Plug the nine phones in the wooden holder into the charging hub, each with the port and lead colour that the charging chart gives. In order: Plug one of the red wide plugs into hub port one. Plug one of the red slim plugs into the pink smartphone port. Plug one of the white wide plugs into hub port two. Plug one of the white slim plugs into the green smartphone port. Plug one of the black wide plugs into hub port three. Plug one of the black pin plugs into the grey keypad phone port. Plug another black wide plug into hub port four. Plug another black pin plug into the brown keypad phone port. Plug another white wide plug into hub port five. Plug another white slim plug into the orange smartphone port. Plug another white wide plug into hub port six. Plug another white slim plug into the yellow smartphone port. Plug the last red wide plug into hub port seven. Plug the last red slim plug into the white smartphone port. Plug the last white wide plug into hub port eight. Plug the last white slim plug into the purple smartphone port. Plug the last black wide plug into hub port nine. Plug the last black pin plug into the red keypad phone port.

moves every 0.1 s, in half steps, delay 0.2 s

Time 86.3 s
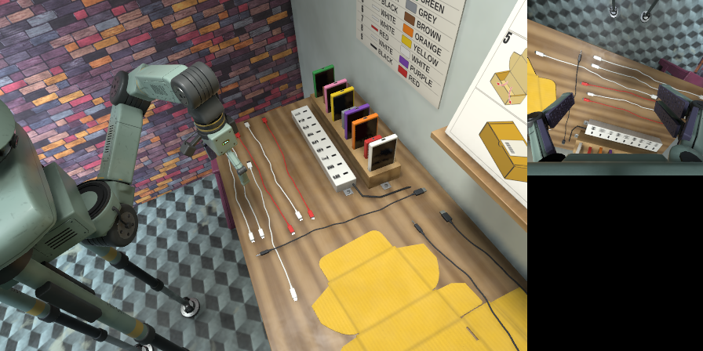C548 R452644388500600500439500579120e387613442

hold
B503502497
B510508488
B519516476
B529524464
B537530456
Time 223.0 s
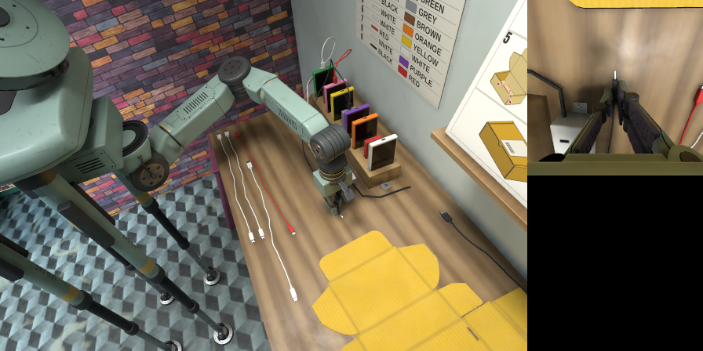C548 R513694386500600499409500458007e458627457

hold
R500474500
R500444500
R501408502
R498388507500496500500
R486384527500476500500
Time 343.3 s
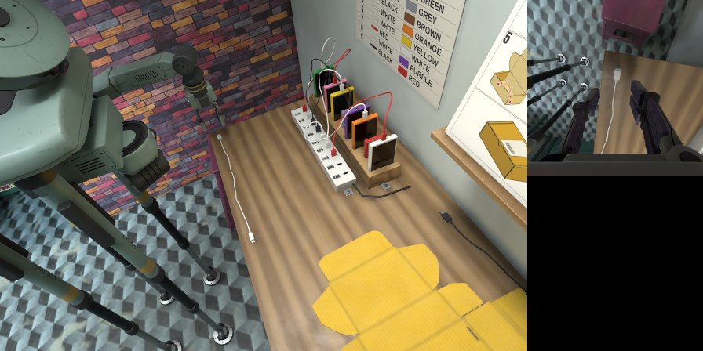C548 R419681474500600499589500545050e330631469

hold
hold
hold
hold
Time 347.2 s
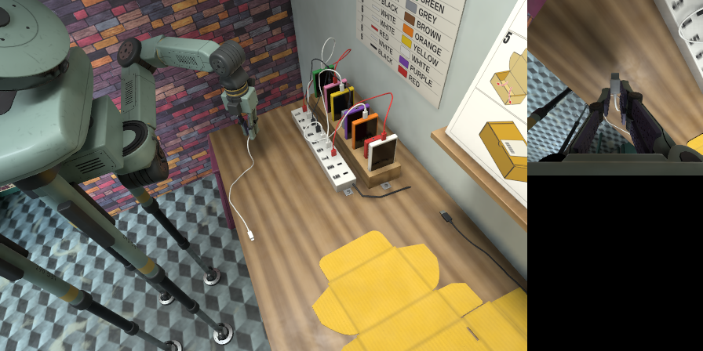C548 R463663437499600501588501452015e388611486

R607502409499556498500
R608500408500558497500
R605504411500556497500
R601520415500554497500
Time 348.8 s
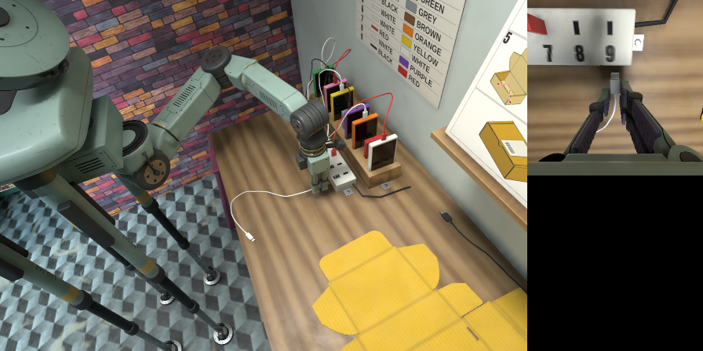C548 R504687401500600500530500405015e445624469

R515504505
R514498504499500498500
R510490502
R514482504
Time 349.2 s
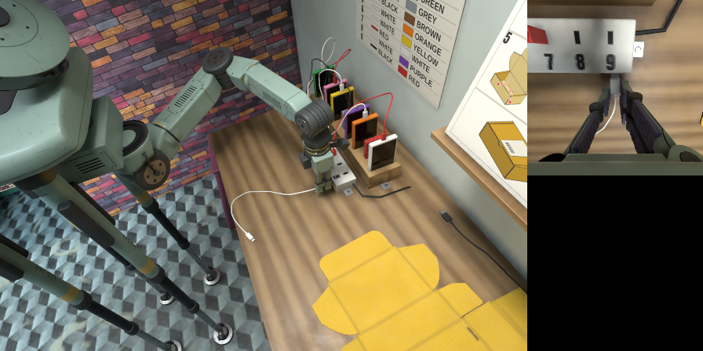C548 R506688402499600500530500405015e446624469

R515480505
R518482506
R521484506
R522488507
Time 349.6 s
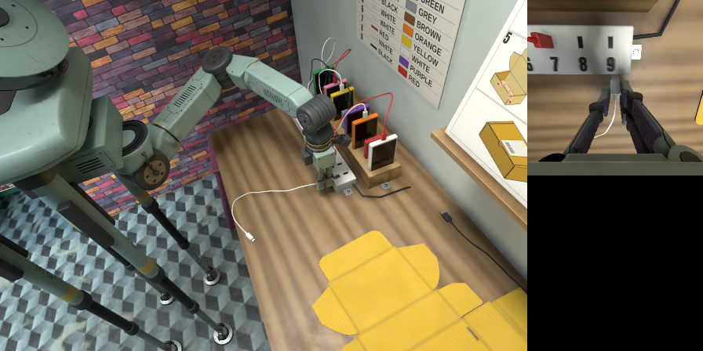C548 R508684403499600499530499405016e446623468

R522492507
R521494509
hold
R504498502502500499490
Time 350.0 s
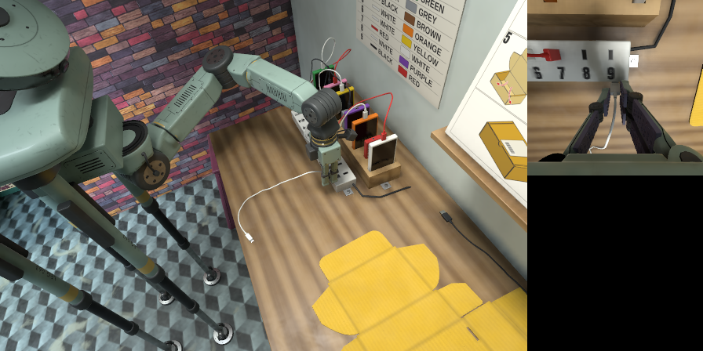C548 R512682404500600499530499405015e447622467

R497490500
R493482498
R492480496
R493480498
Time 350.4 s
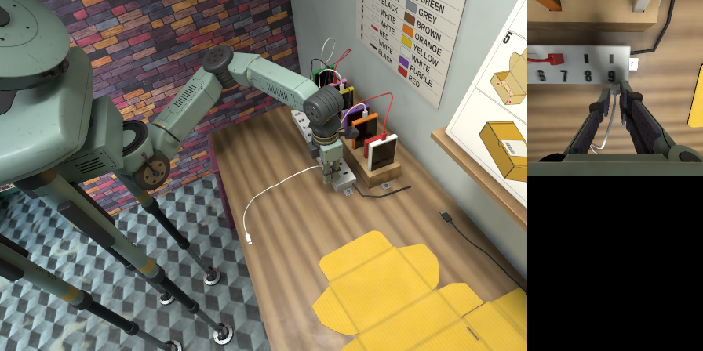C548 R512680404501600500530500405015e447621467

R496486498
hold
hold
hold
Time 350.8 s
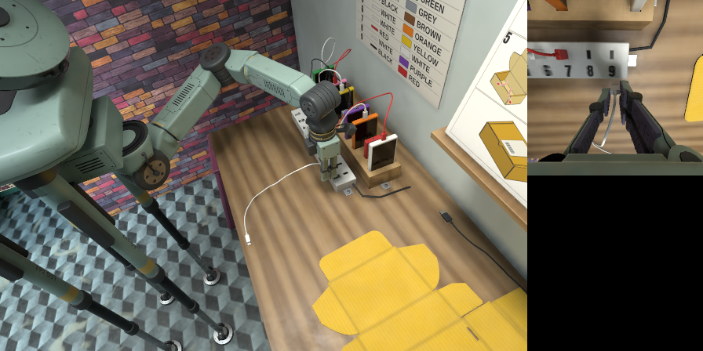C548 R511677404501600500530500405014e446620467

hold
hold
R494478500
R490456498500506500500
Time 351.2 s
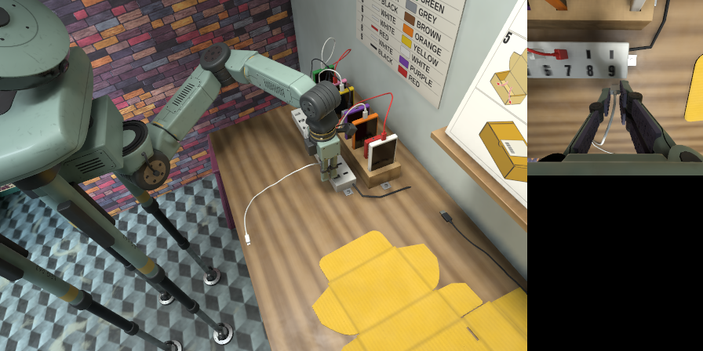C548 R511677404500600500530500405014e446620467

R498452504500532500500
R510464512500560500500
R521482519500578500500
R525492521500584500500
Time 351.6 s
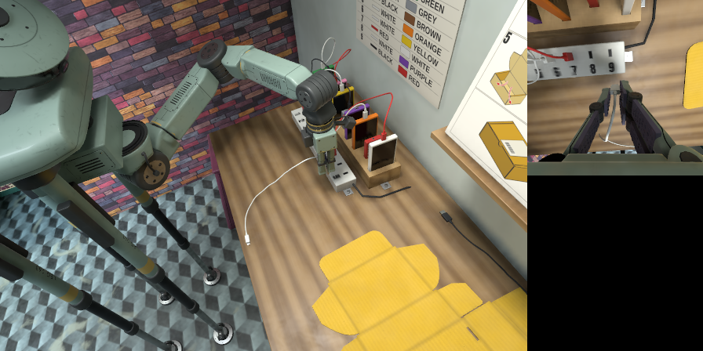C548 R511669404501600500509500400014e445618467

R525496521501584502500
R527498519500584500500
R528498521502584499500
R527498522502584499500
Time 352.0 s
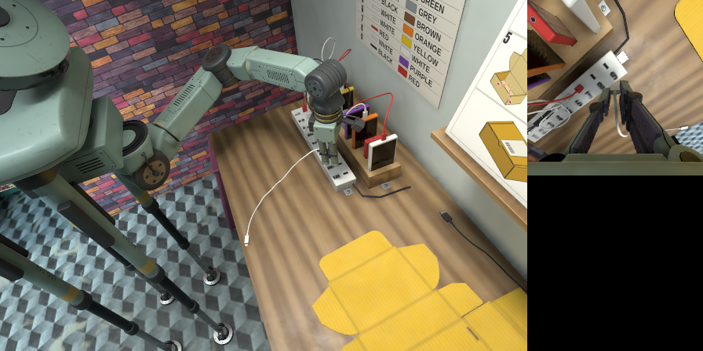C548 R516667409500600499450499413014e448622466

R525496523502584499500
R522502523500580500500e502494496
R512522529500558500500e491498508
R500540537500532500500
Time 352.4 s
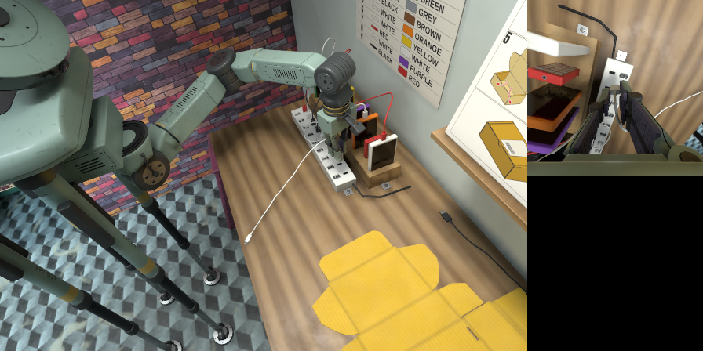C548 R522667413500600500410500456014e450623465

R493546538
R492540531
R495522515
hold
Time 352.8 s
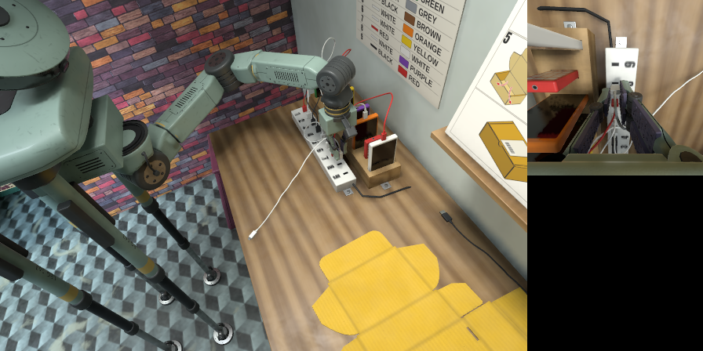C548 R521676421500600499405500469014e446627469

R500500500
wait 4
R500502500
R499506498
R500510497
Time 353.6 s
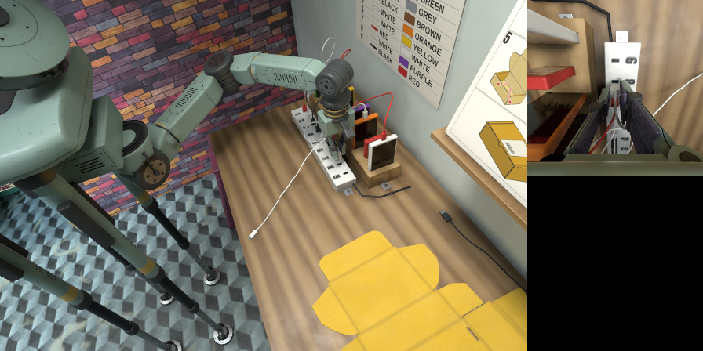C548 R521677421500600500405500469014e446628470

R500510497
R502510499
R502512499
R502512499
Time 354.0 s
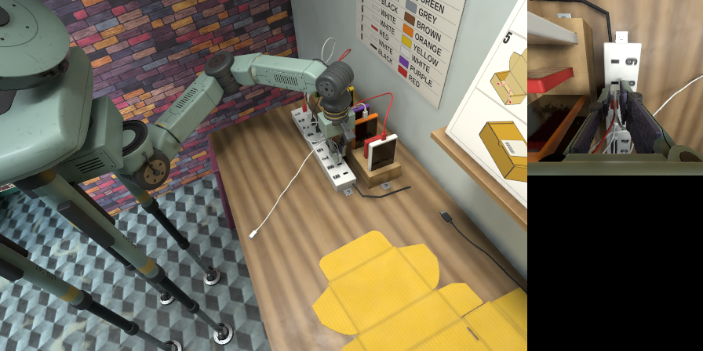C548 R521678421500600500405500469014e446628470

R499512498
R500512500
R500514500500502500500
R500518500
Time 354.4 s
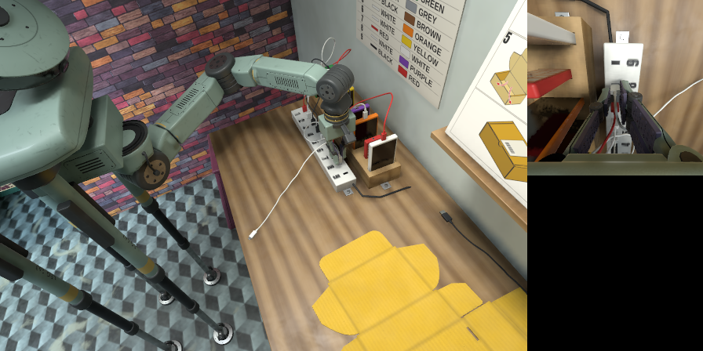C548 R521680421500600500405500469014e446629470

R500520500500500500500
R500520500
hold
hold
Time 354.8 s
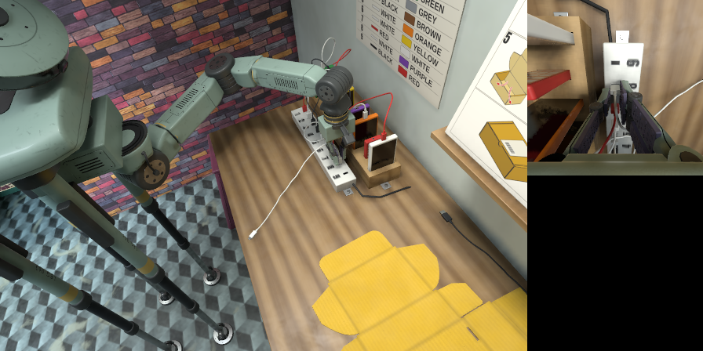C548 R521681421501600499405501470014e446630470

R500504500
R500498500
R500496500
hold
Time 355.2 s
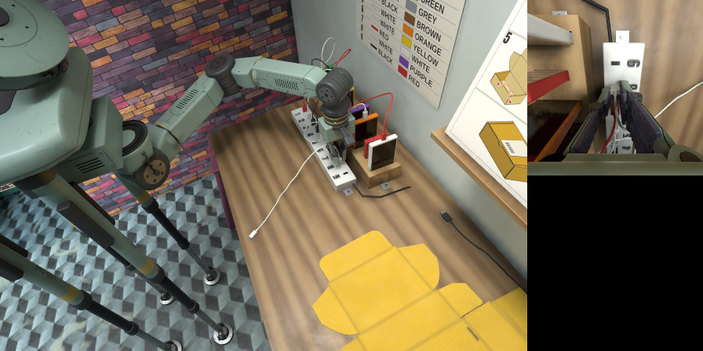C548 R521682421500600500405500470014e446630470

hold
R500496500500500500513
hold
hold
hold
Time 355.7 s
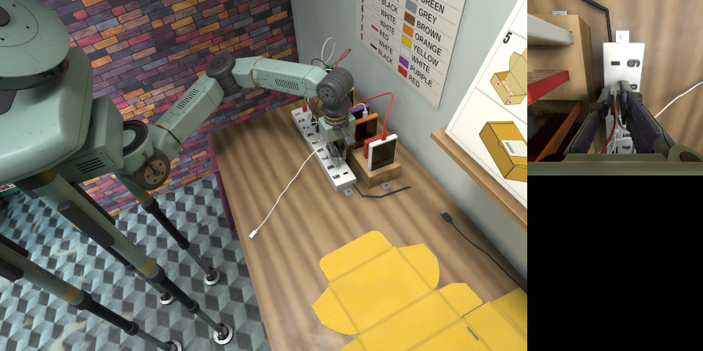C548 R521681421500600500405500470019e446630470

hold
hold
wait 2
R506492479
R513478457
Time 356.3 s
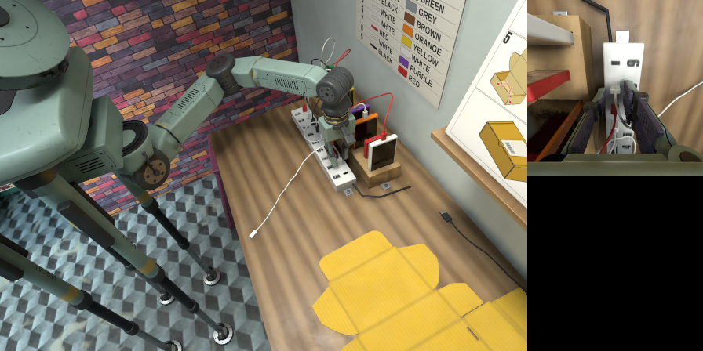C548 R521681421500600500405500470028e446630470

R517452446
R516426455
R509400471
R501384489
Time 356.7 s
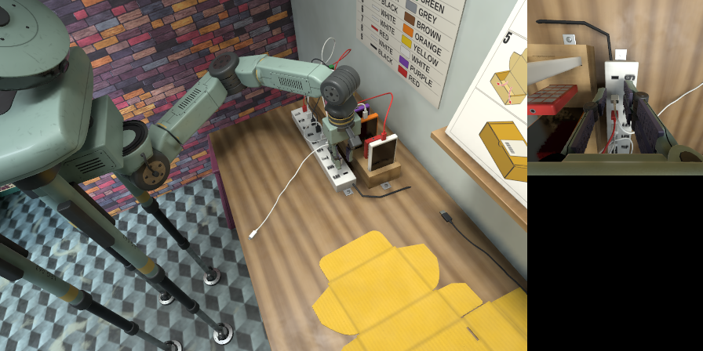C548 R524672411500600500405500470028e452625464

R485378495
R465390490
R431428477
R399466468
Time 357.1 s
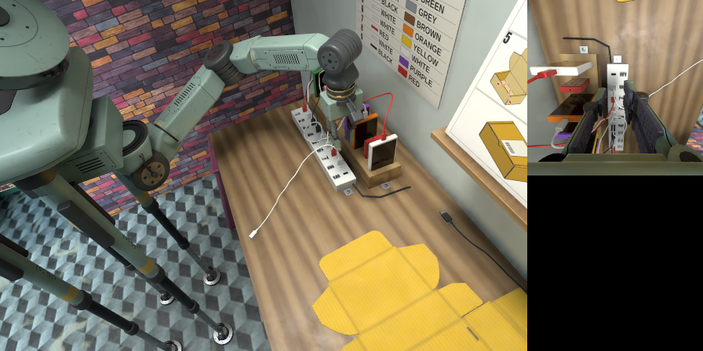C548 R521648409501600500405500470028e450613459

R385492464
R391500464
R413502472
R440502482
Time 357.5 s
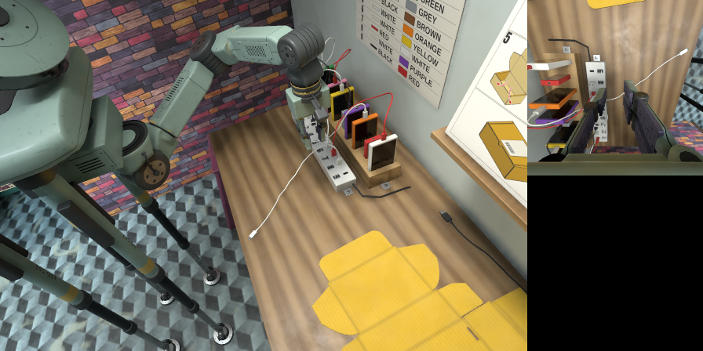C548 R499643402501600500405501470028e441608466

R468502490
hold
hold
hold
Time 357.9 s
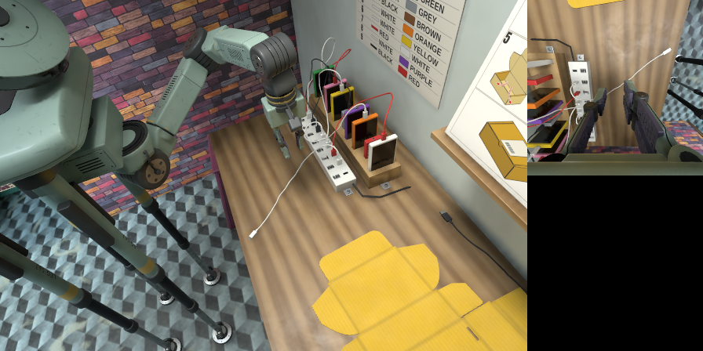C548 R491643399501600500405501470028e438608468

R500502500
hold
B499505500
B497512500
B495516500
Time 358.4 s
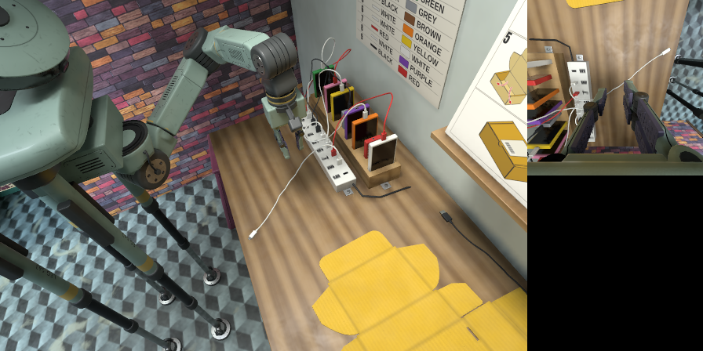C548 R491643399500600500405500470028e438608469

B496513500
hold
hold
hold
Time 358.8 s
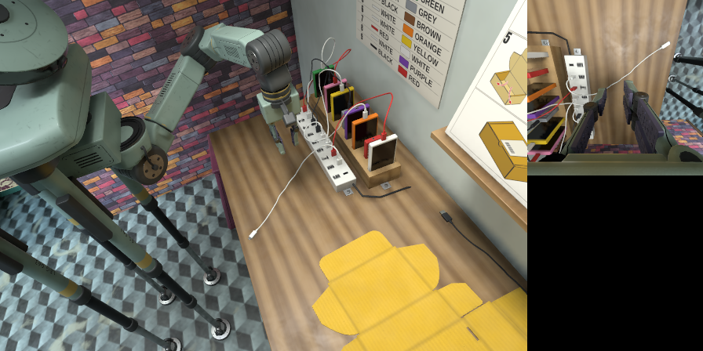C548 R487643405500600500405500470028e435608473

hold
hold
hold
R476510487500506500518
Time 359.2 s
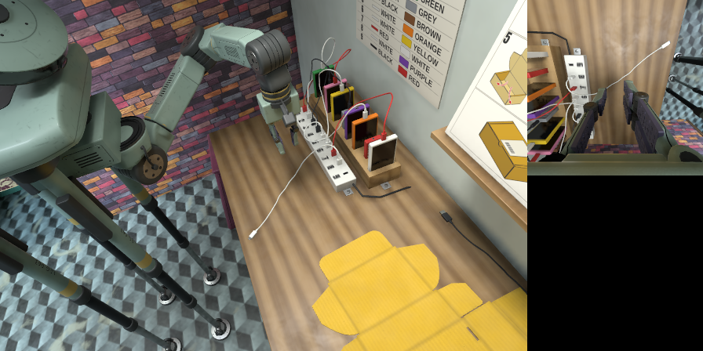C548 R488643404500600500405500470028e435608473

R446522470500512500500
R414534455500518500500
R394542443500522500500
R383548437500526500500
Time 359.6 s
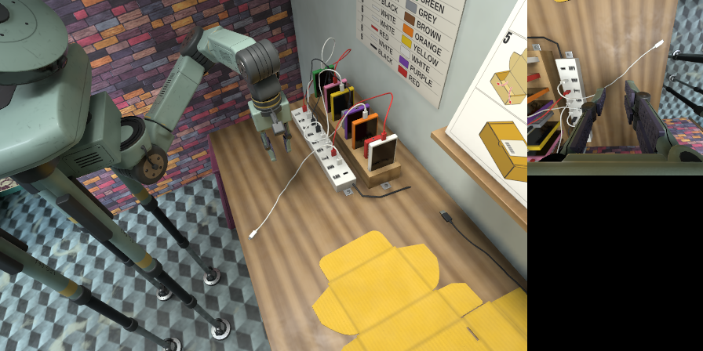C548 R478647399501600500403500477039e434609474

R384546438500524503500
R409536451500520503500
R433526465500514503500
R466514482498508501500
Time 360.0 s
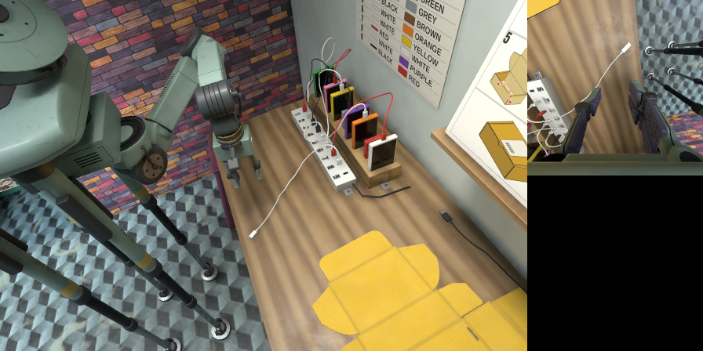C548 R455657387501600501400501493046e435609474

hold
R500500500
hold
hold
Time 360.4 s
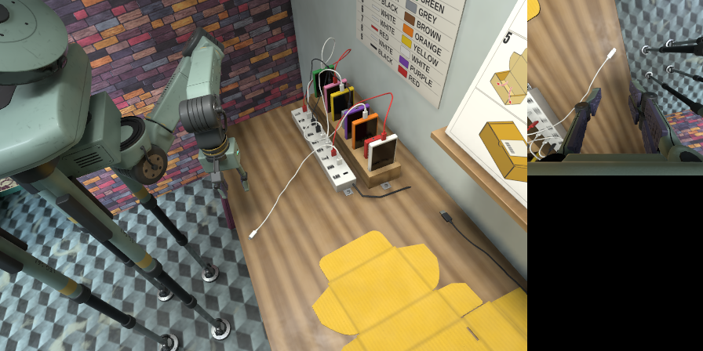C548 R451658385501600500400501497046e435609473

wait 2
R505500490498516501500
R512500480498536501500
R518500466500558500500
R523508459500574500500
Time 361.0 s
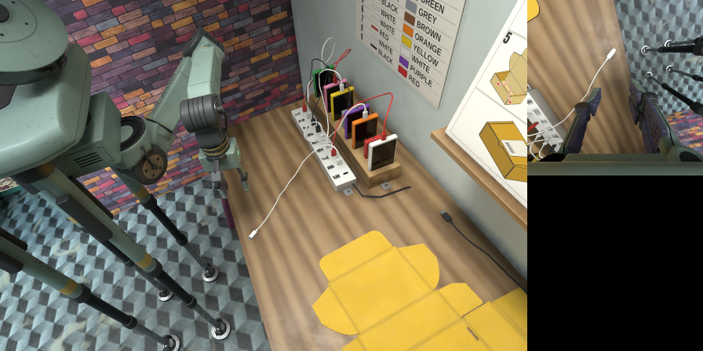C548 R451658384500600499400500504046e439611472

R523536459500574500500
R520570465500564500500
R512594477500540500500
R504602489500518500500
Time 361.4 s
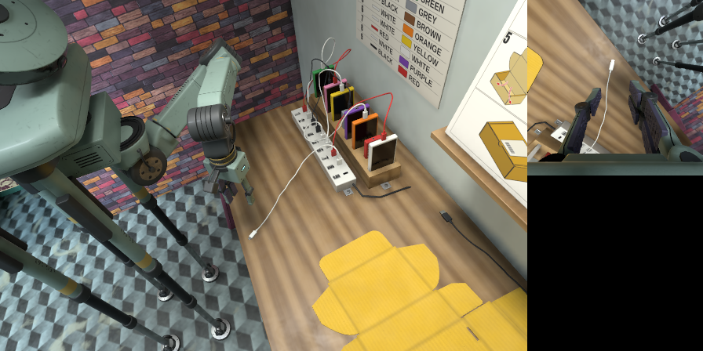C548 R456663376499600500414499551046e451620464

R499584498499504498500
R497562500
R498532501
hold
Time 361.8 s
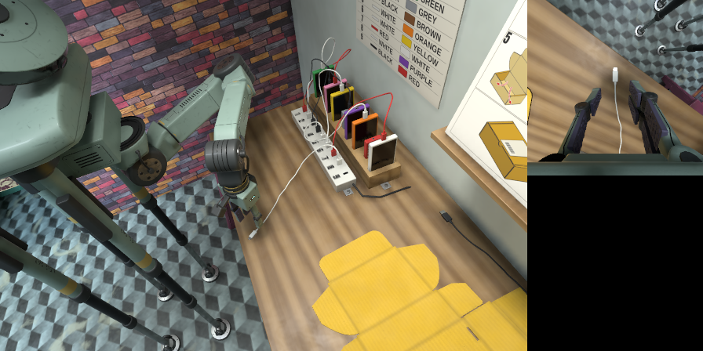C548 R457682373499600500422499562046e454629463

hold
hold
hold
hold
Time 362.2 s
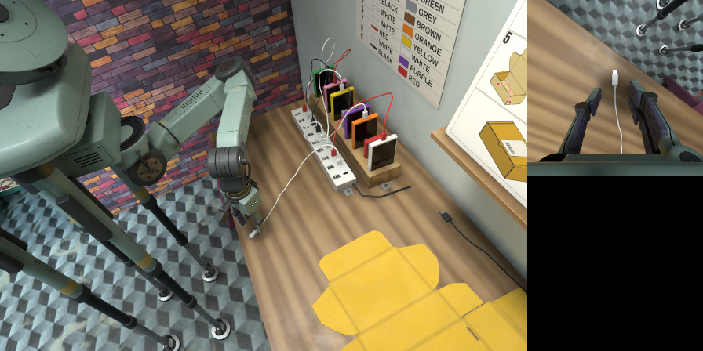C548 R456685374499600499422500562046e454630464

hold
R502520499502500499480
R503540500
R501546502
R500536500
R499522498
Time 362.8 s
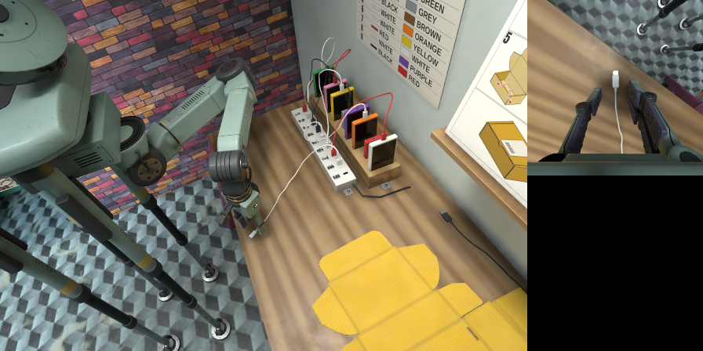C548 R457690374500600500422500562038e455633464

hold
hold
R498500501500498500483
hold
